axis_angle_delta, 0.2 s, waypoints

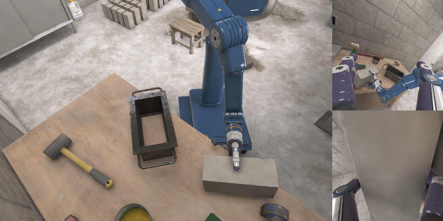R 747 -120 82, 98 -19 5, 8 15 -98, 97, tips 0 -49 147, 12 66 144, -12 66 144. L 589 139 462, 39 -92 -7, -85 -39 36, 126, tips 0 75 145, 12 -74 147, -12 -74 147. Camera 990 -308 760, -60 -4 -80, 3 100 -7

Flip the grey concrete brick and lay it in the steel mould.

right position: 0.1 0.1 2.9; rotation: -0.75 -0.66 -0.04 4.5; gripper: 8.2; thumb: 0.0 1.4 0.0; index: 0.0 -3.3 0.2; middle: 0.0 -3.3 0.2
left position: 0.1 -0.3 0.1; rotation: 1.00 0.05 -0.06 0.1
